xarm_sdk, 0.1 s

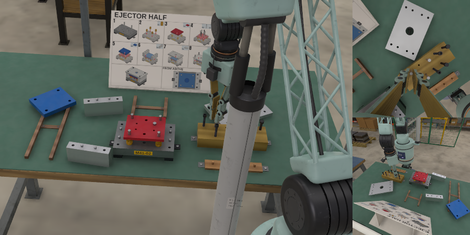R 625 179 96, 0 0 -100, -70 -71 0, 10. Base. Camera -619 326 1069, 78 -1 -63, 3 -100 5
arm.set_servo_cartesian([625.4, 178.6, 95.9, 179.9, -0.1, -44.8])
arm.set_gripper_position(50)
base.move(0.0, 0.0, 0.0)

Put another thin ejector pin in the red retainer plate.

arm.set_servo_cartesian([625.4, 178.6, 99.9, 179.9, -0.1, -44.7])
arm.set_gripper_position(0)
base.move(0.0, -0.2, 0.0)
